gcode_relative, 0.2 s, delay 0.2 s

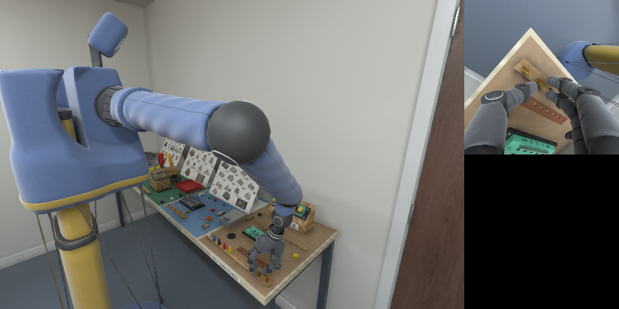R 388 -628 40, -11 26 -96, -65 71 27, 16, tips 0 -20 176, 15 19 178, -15 18 178. Base. Camera -178 -1102 720, 64 72 -26, 75 -67 -1

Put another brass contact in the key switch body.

G91 G1 X0.0 Y0.0 Z0.0 A0.0 B0.0 C0.0 S6.3
M100 (thumb) 0.0 4.9 -0.1
M100 (index) 0.0 -5.1 -0.1
M100 (middle) 0.0 -4.9 -0.5
